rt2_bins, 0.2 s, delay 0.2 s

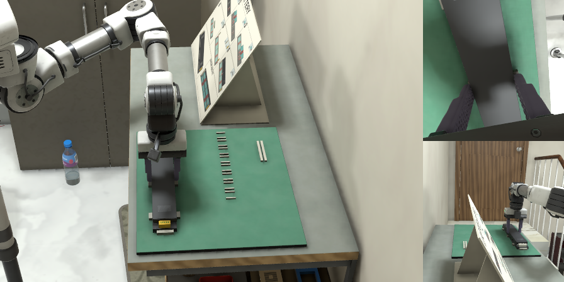R 499 -293 44, 0 1 -100, -93 36 0, 54. Camera 55 -1405 1115, 36 69 -63, 90 -44 2

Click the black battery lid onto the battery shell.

0 128 128 127 127 128 128 151
